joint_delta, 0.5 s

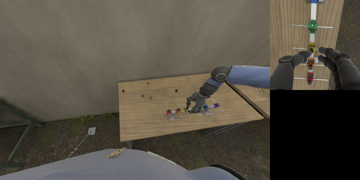R joints 105 62 -125 125 -68 -7 -48, 566 -389 157, 1 0 -100, -95 -30 -1, 20, tips 0 -22 177, 15 20 178, -15 21 178. Torso joints 860. Base. Camera 132 3 831, 63 10 -77, 16 -99 -1

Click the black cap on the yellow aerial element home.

R497502492504506493500501t500500500m500500500 T502 B500500500
